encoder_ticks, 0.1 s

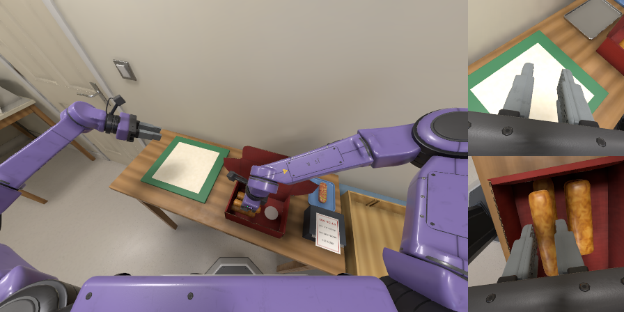R joints 115 30 54 130 74 59 8, 348 -46 95, 6 17 -98, 95 -33 0, 24. L joints 79 74 103 89 115 75 -87, 566 295 249, 28 -77 -57, -94 -34 1, 30. Torso joints 816. Base. Head 0 52. Camera 125 0 666, 62 0 -78, 0 -100 0
3358,2391,2668,3524,2885,2715,2136,24,2946,2885,3218,3064,3354,2898,1060,30,816,0,0,2048,2048,2635

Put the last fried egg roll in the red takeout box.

3315,2361,2645,3499,2837,2686,2175,23,2946,2885,3218,3063,3354,2899,1059,30,816,0,0,2048,2048,2635
